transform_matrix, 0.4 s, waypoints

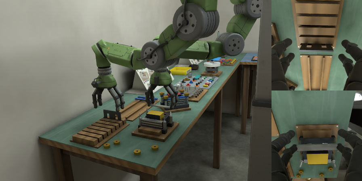R 313 -21 99, 0 0 -100, -100 -1 0, 91, tips 18 -54 146, 18 53 146, -18 54 147, -18 -54 146. L 527 90 101, 0 0 -100, 100 0 0, 106, tips 18 61 147, 18 -61 147, -18 -61 147, -18 61 147. Base. Camera -119 898 464, 50 -82 -28, -86 -50 -7
right matrix: 0.009 -1.000 0.002 0.313 -1.000 -0.009 -0.001 -0.021 0.001 -0.002 -1.000 0.099; gripper: 0.091; thumb: 0.018 -0.054 0.146; index: 0.018 0.053 0.146; middle: -0.018 0.054 0.147; ring: -0.018 -0.054 0.146
left matrix: -0.001 1.000 -0.002 0.527 1.000 0.001 -0.003 0.090 -0.003 -0.002 -1.000 0.101; gripper: 0.106; thumb: 0.018 0.061 0.147; index: 0.018 -0.061 0.147; middle: -0.018 -0.061 0.147; ring: -0.018 0.061 0.147
base: 0.000 0.000 0.000

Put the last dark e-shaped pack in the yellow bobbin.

right matrix: 0.012 -1.000 0.003 0.313 -1.000 -0.012 -0.001 -0.021 0.001 -0.003 -1.000 0.075; gripper: 0.102; thumb: 0.018 -0.060 0.146; index: 0.018 0.060 0.146; middle: -0.018 0.051 0.148; ring: -0.018 -0.051 0.147
left matrix: -0.001 1.000 -0.002 0.526 1.000 0.001 -0.003 0.090 -0.003 -0.002 -1.000 0.100; gripper: 0.105; thumb: 0.018 0.061 0.146; middle: -0.018 -0.060 0.147
